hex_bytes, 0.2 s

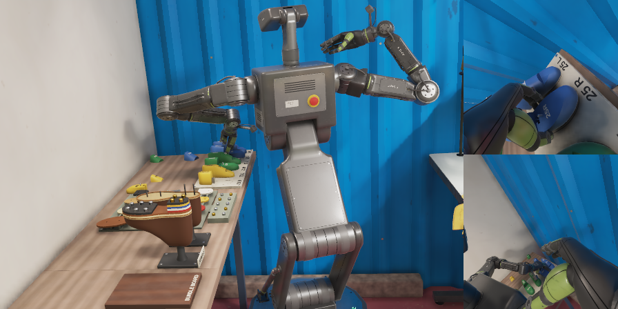R 384 209 2086, -87 40 -29, -35 -9 93, 96, tips 15 -12 123, 21 106 124, 4 106 125, -13 107 122, -28 104 102. L -81 661 2258, -34 94 5, -13 1 -99, 45, tips 15 -18 124, 24 -79 125, 6 -77 125, -10 -43 56, -22 -41 51. Base. Camera 694, -3 29 96, 100 9 0

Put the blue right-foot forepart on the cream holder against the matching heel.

80080080080080080000080080080080080080080080080080080080080080080081C805837800800800ADD800800800800800800800800800800800800800800800800800800
